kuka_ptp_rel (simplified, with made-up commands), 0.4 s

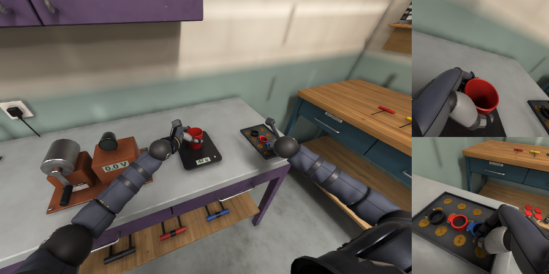R joints -2 58 -1 115 14 -81 116, 504 -495 18, 54 6 -84, 12 -99 0, 0, tips 16 39 125, 17 52 126, 6 44 74, -10 40 66, -21 39 60. L joints 53 1 -59 70 -152 34 -91, 648 -194 70, 7 -87 -50, -100 -8 0, 58, tips 15 -10 124, 21 -83 126, 4 -83 125, -12 -84 122, -27 -85 110. Torso joints 710. Camera 129 -31 530, 71 -28 -65, -37 -93 0

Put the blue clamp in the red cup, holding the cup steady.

R: PTP_REL {A1 1.83, A2 0.73, A3 0.67, A4 1.62, A5 1.73, A6 -2.92, A7 -0.98}
R: SET_thumb({thumb_x 0.1, thumb_y 0.8, thumb_z -1.0})
R: SET_index({index_x 0.7, index_y -4.3, index_z -1.5})
R: SET_middle({middle_x 0.0, middle_y 0.1, middle_z -3.3})
R: SET_ring({ring_x 0.1, ring_y -0.1, ring_z -3.5})
R: SET_little({little_x -0.3, little_y -0.2, little_z -3.5})
L: PTP_REL {A1 -0.03, A2 0.07, A3 0.01, A4 0.10, A5 0.01, A6 0.01, A7 0.01}
L: GRIP(40.9)
L: SET_thumb({thumb_x 0.4, thumb_y -5.5, thumb_z 0.1})
L: SET_index({index_x 0.0, index_y 3.7, index_z 0.1})
L: SET_middle({middle_x 0.0, middle_y 2.6, middle_z -0.8})
L: SET_little({little_x 0.0, little_y 5.0, little_z 0.0})
